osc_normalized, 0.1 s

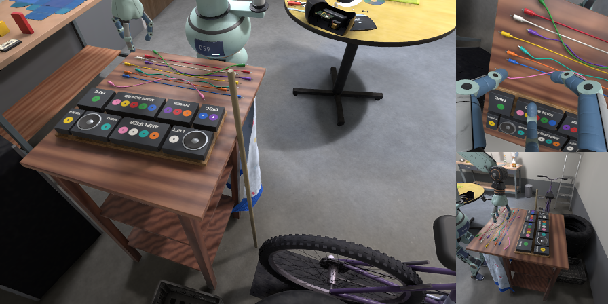R 452 -103 1029, -6 -14 -99, 24 96 -16, 75, tips 0 -52 147, 36 21 147, -37 21 147. Base. Camera 1195 456 1478, -60 -21 -77, -27 96 -5

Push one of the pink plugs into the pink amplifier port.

[0.065, -0.098, -0.082, -0.023, 0.008, -0.034, 0.24, 0.000, 0.023, 0.000, -0.021, -0.011, 0.000, 0.021, -0.011, 0.000, 0.000, 0.000, 0.000]
